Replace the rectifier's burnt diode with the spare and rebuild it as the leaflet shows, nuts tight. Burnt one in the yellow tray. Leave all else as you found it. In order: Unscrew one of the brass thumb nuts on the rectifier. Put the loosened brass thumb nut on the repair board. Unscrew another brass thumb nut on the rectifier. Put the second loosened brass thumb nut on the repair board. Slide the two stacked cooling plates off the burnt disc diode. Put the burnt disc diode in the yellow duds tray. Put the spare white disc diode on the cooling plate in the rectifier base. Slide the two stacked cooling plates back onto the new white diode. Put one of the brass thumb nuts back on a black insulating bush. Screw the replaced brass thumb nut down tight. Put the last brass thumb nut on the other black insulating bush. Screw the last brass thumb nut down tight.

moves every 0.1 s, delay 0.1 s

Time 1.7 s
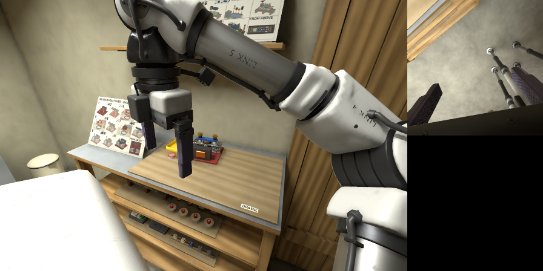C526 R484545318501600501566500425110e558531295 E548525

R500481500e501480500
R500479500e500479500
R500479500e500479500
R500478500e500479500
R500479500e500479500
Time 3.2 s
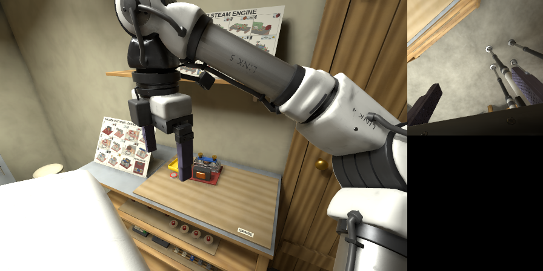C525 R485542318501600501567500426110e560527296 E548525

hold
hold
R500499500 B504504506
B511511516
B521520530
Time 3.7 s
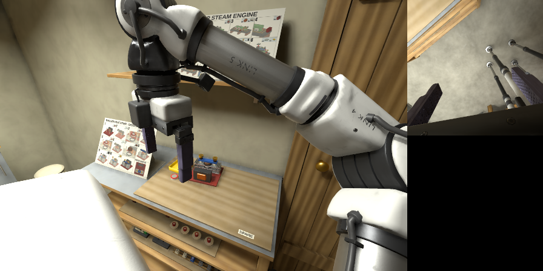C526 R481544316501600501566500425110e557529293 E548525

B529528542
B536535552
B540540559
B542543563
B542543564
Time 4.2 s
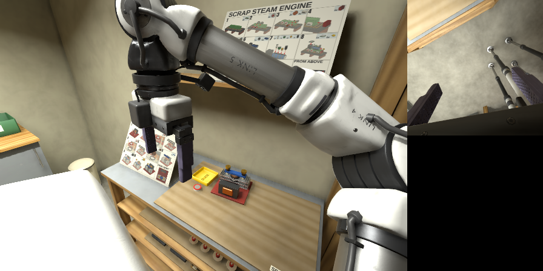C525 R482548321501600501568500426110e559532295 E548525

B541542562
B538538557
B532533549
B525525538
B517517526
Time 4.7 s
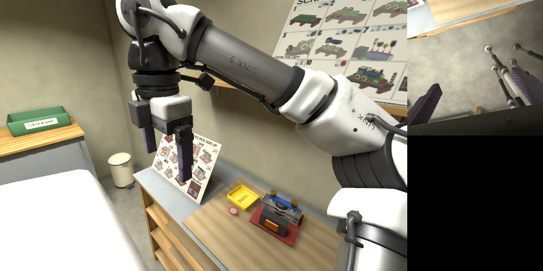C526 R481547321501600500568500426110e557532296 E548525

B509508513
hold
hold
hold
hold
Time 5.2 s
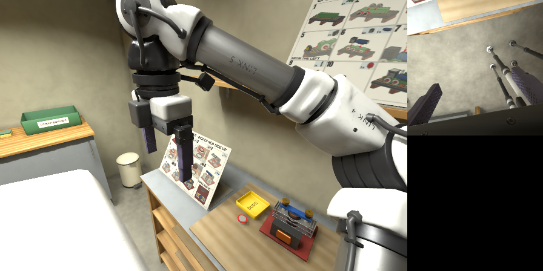C526 R482547320501600501566500425110e557533298 E548525

hold
hold
hold
E494504
E474519
E443542
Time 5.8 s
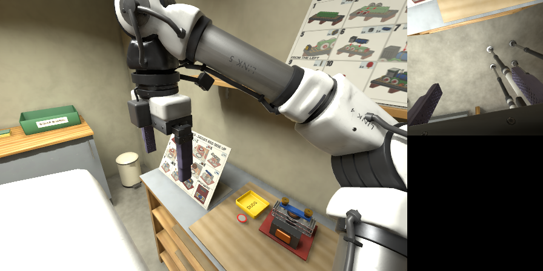C525 R479544320501600501566500425110e554529297 E548526

E416561
E407568
E421558
hold
hold
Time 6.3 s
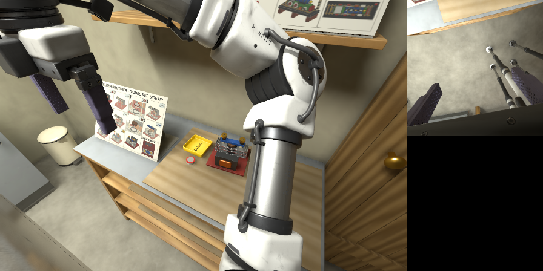C541 R453541309501600501588500453110e531526314 E526542

hold
hold
hold
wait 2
R504510507500508500470
R509521515500517500500
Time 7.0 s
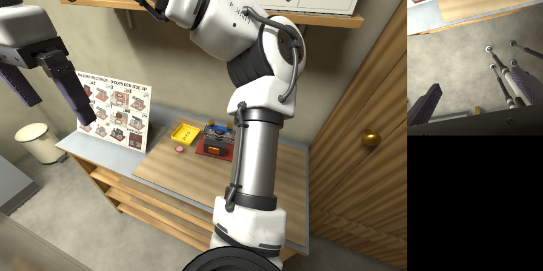C544 R447540305500600501592500461110e525525317 E523544

R516533524500528500500
R519539529500535500500
R521542532500540500500e534513496
R521542533500541500500e529521502
R522541534500540500500e528520500
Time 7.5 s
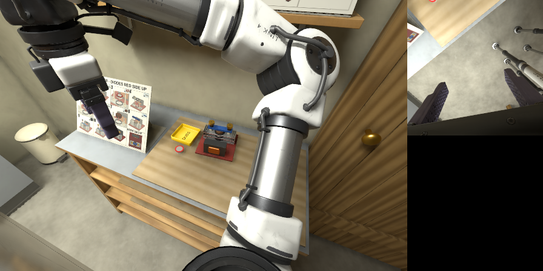C544 R455557317501600501563500422082e539530315 E523544

R523541535500540500500
R524539536500540500500
R524537536500540500500e522520499
R524536537500540500500e519522501
R524537539500541500500e517517498
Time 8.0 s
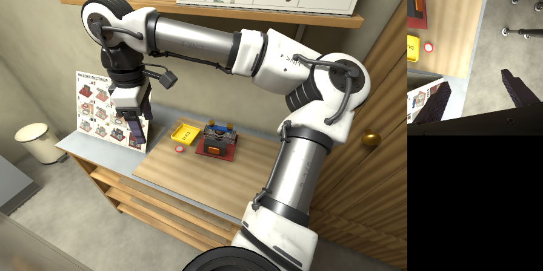C544 R467577334501600500496500400080e552538314 E523544

R525534540501541500500
R526532540501540500500
R527530541500540500500
R528530542500540500500e509521504
R527528543500540500500e507525507
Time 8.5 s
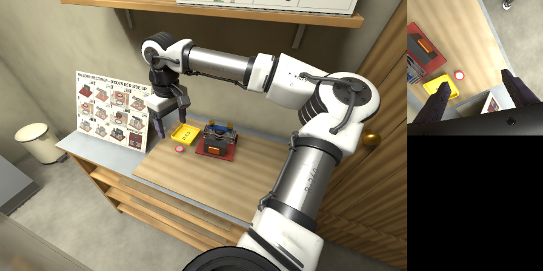C544 R480594354500600499431499427080e559544312 E523544

R527527543501540500500e504519506
R529524544501540499500
R529521545500540499500
R529519546500540500500
R529518547501540500500
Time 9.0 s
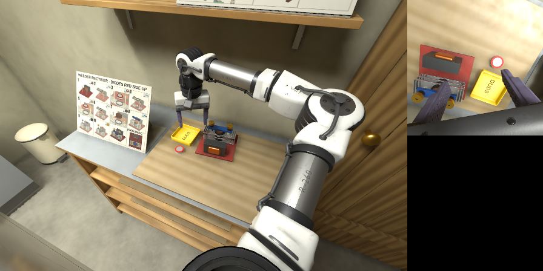C544 R495608376500600499401500490080e560553315 E523544

R530515547501540499500
R529512546501539499500
R525509539501533500500
R519506530501524500500
R510502517501512500500
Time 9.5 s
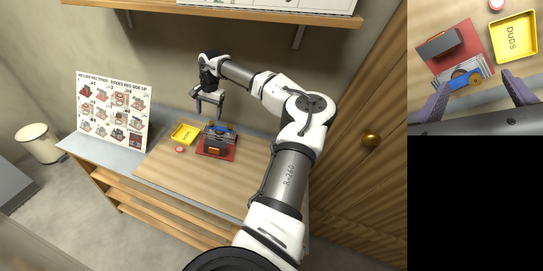C544 R510615399500600499416500555080e554557321 E523544

R503500507501504500500
hold
hold
R499508498500500500462
R499517497
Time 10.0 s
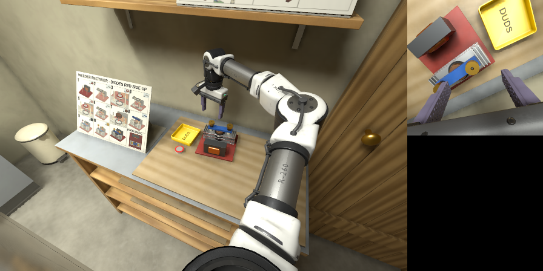C544 R512616403500600500423500564080e552558322 E523544

R500527496
R501530496
R500525497
R500516499
R500507500
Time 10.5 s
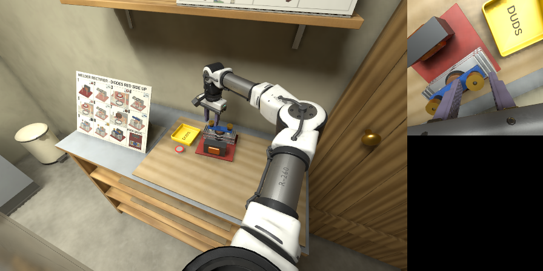C544 R512628401500600500423500564042e554563322 E523544

hold
hold
R500500500500500500460
R500500500500500500460
R500500500500500500460
R500500500500500500468
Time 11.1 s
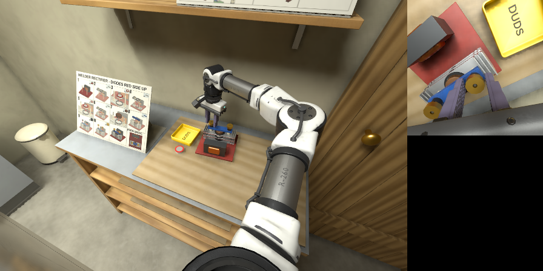C544 R512629401500600500423500564026e555564322 E523544

hold
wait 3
R500500500500486500500
R500500500500471500500
R500500500500456500500
R500500500500447500500
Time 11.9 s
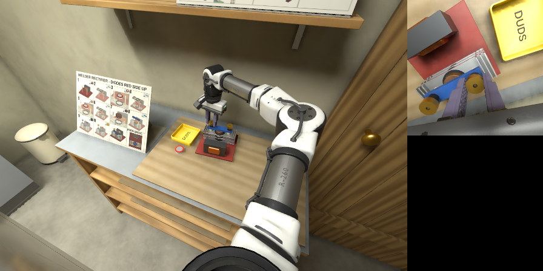C544 R512629401500600500412500548025e555564322 E523544

R500500500501442500500
R500500500501441500500
R500500500501441500500
R499500500501442500500
R499500500501442500500
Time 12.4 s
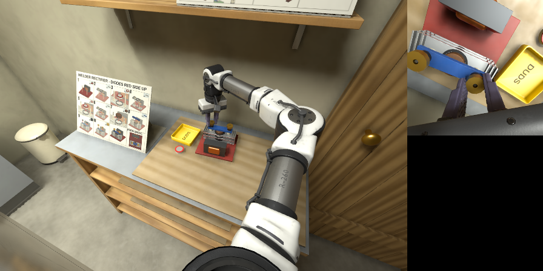C544 R512629401500600500411500454025e555567322 E523544

R499500500501441500500
R499500500501441500500
R499500500501441500500
R499500500501441500500
R499500500501441500500
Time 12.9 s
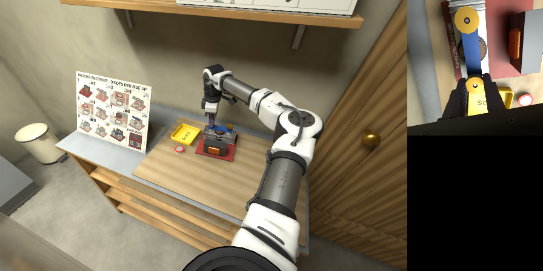C544 R512629401500600500493500400025e555569323 E523544

R499500500501441500500
R499500500501441501500
R499500500500442501500
R499500499500442501500
R499500499501441501500
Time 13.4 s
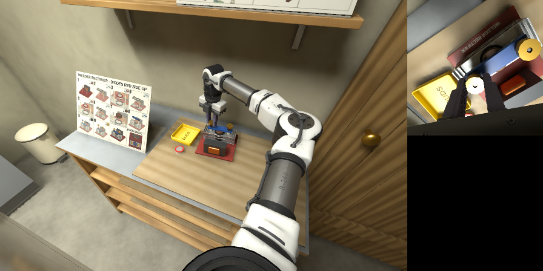C544 R512629401500600500582499442025e555570323 E523544

R499500499500442501500
R499500499500450501500
R499500499500461500510
R499500499500478500509
hold
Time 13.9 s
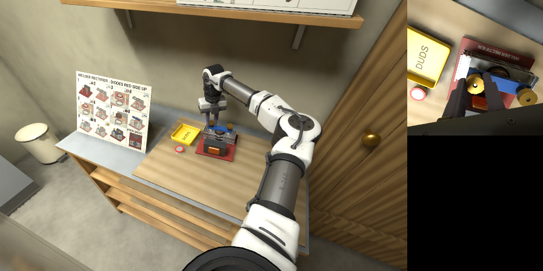C544 R512629401501600500596499529025e556571323 E523544

hold
R500500500500500501500
hold
R501500500500500500500
R500500500
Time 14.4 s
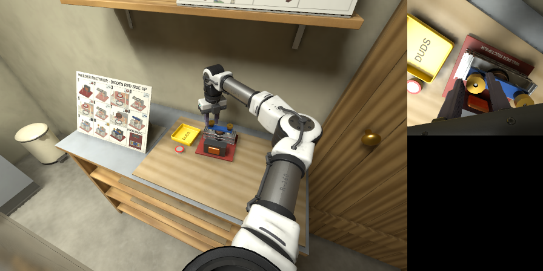C544 R512629401500600500593500536034e556572323 E523544

hold
hold
R500500500500516500500
R500500500500534500500
R500500500500550500500
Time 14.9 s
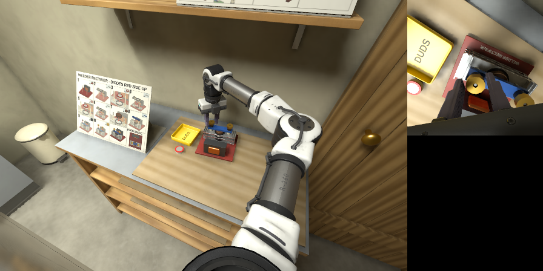C544 R512629401500600500596500529034e556572323 E523544

R500500500500558500500
R500500500499562500500
R500500500499563500500
R500500500500564500500
R500500500500564500500
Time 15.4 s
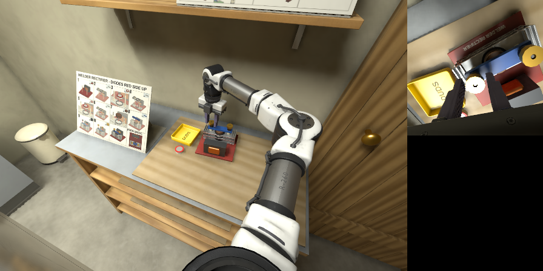C544 R512629401500600499577499436034e555570323 E523544

R500500500500564500500
R500500500500564500500
R500500500500564500500
R501500500500564500500
R500500500500563500500
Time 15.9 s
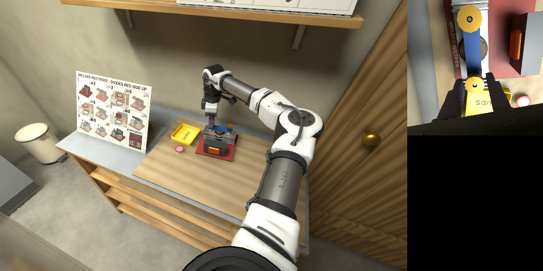C544 R512629401500600500476500403034e555568322 E523544

R500500500500563500500
R500500500500564500500e500499500
R500500500500564500500
R500500500500564500500
R500499500500564500500
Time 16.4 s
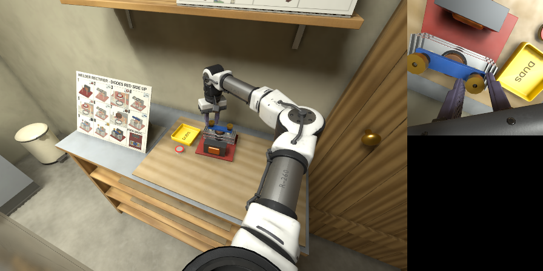C544 R512629401500600500402500479034e555567322 E523544

R500500500500564500500
R500500500500563500500
R500500501500563500500
R500500500499564501500
R500500500499564501500
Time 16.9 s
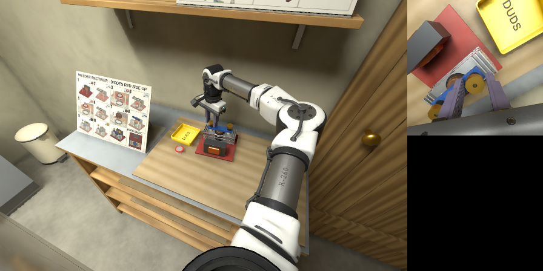C544 R512629401500600500438500579034e554563322 E523544

R500499500500562500500
R500500500500555500500
R500500500500545500466
R500500500499526500500
R500500500500510500500
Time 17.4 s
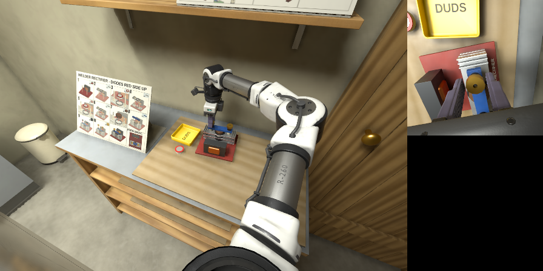C544 R512629401500600500533500595034e554560322 E523544

R500500500
R500500500500497500500
R500500500500484500500
R500500500500467500500
R500500500500451500500
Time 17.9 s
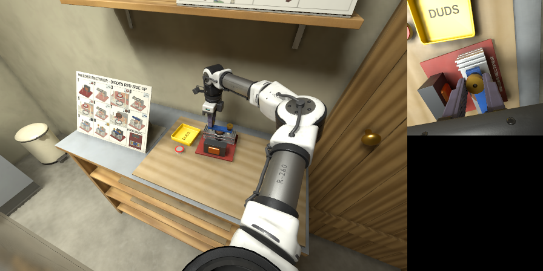C544 R512629401500600500534500594025e553560322 E523544

R500500500500442500500
R500500500500438500500
R500500500501437500500
R500500500501436500500
R500500500501436500500
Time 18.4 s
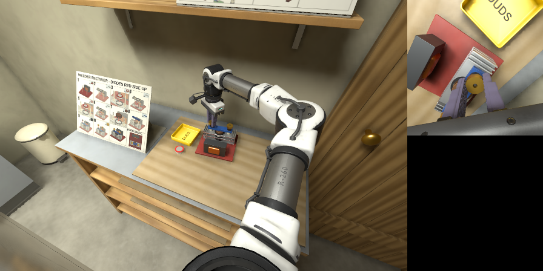C544 R512629401500600500440500580025e554563322 E523544

R500500500501436500500
R500500500501436500500
R500500500501436500500
R500500500501437501500
R500500500501437501500
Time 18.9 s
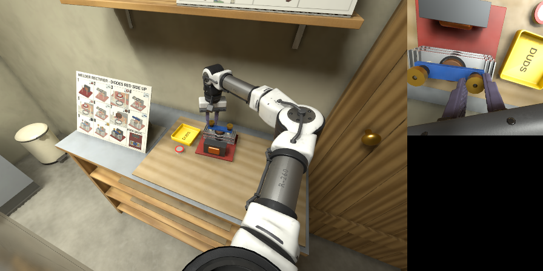C544 R512629401500600500402500481025e555566322 E523544

R499500500500436501500
R499500500500436500500
R499500500500436500500
R499500500500436500500
R500500500500436500500
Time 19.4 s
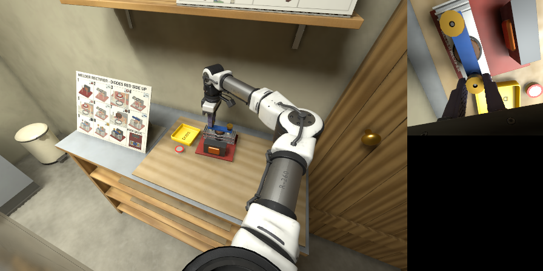C544 R512629401500600500473500404025e555568323 E523544

R500500500500436500500
R499500500500436500500
R499500500500436501500
R499500500500436501500
R499500500500436501500
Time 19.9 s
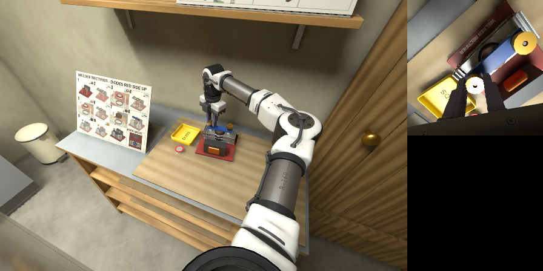C544 R512629401500600500575500434025e555570323 E523544

R499500500500438501500
R500500500500445501500
R500500500500456501510
R500500500500474501509
R499500500500489501500
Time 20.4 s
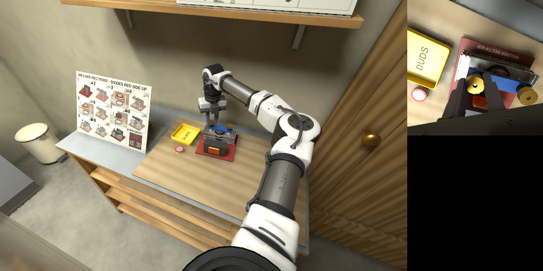C544 R512629401501600500596499527025e555572323 E523544

hold
hold
hold
R501500500
hold
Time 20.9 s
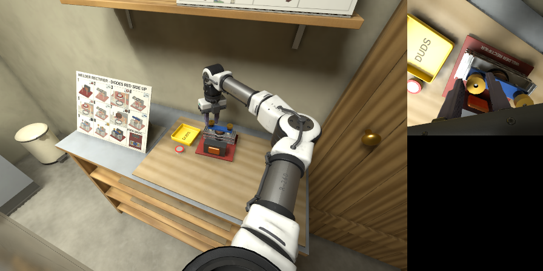C544 R512629401500600500593500536034e555572323 E523544

hold
hold
R500500500500517500500
R500500500500534500500
R500500499500550500500
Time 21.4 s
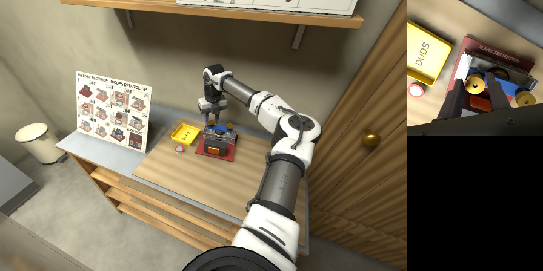C544 R512629401500600500598500522034e556572323 E523544

R500500499500558500500
R500500500499562500500
R500500500499563500500
R500501500500564500500
R500500500500564500500
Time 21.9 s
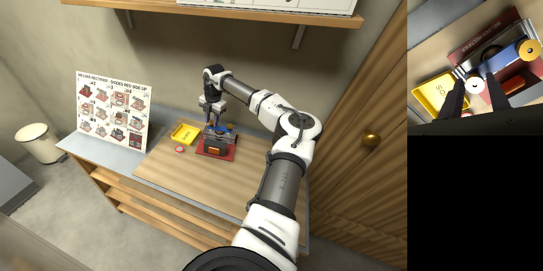C544 R512629401500600500569500428034e555570323 E523544

R500500500500564500500
R500500500500564500500
R500500500500563500500
R500500500499563500500
R500500500499564500500
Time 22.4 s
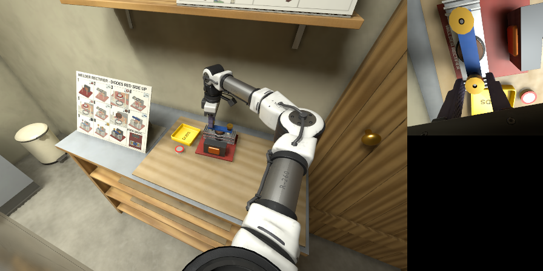C544 R512629401500600500466500406034e556568322 E523544

R500500500500564500500
R500499500500564500500e501499499
R500499500500564500500
R500500500500564500500
R500500501500563500500
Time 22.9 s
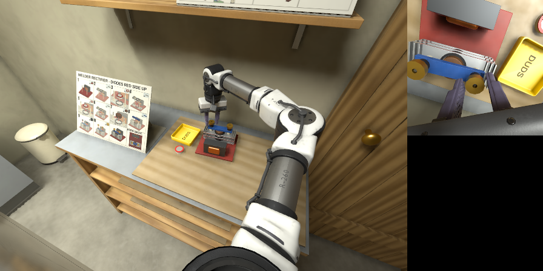C544 R512629401500600500400500490034e555567322 E523544

R500500500500563500500
R500500500499564500500
R500500500500564500500
R500500500500564500500
R500500500500564500500
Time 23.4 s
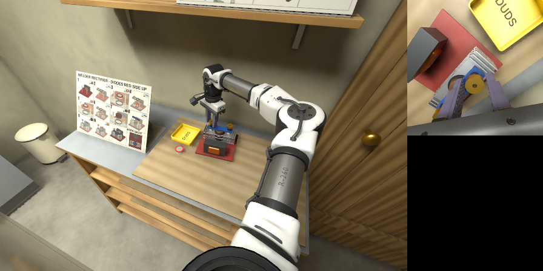C544 R512629401500600500448500585034e554564322 E523544

R500500500499562500500
R500500500499555500500
R500500500500544500466
R500500500500526500500
R500500500500510500500
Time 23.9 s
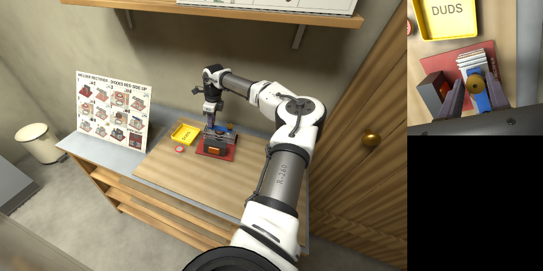C544 R512629401500600500537500593034e553560322 E523544

hold
hold
hold
R500500500500497500500
R500500500500484500500
R500500500500468500500
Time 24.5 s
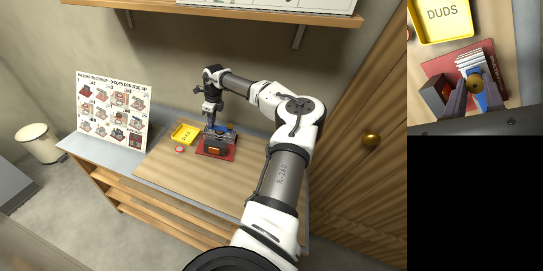C544 R512629401500600500540500592025e553560322 E523544

R500500500500452500500
R500500500500442500500
R500500500501437500500
R500500500501436500500
R500500500500436500500
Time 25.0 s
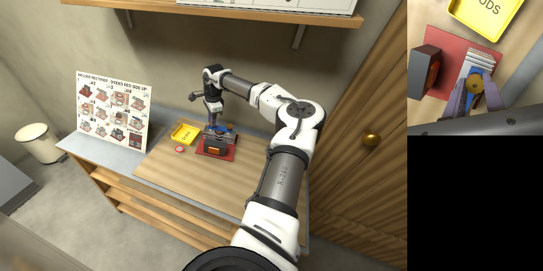C544 R512629401500600500459500591025e554563322 E523544

R500500500500437501500
R500500500500437501500
R500500500500436501500
R500500500501436501500
R500500500500436501500
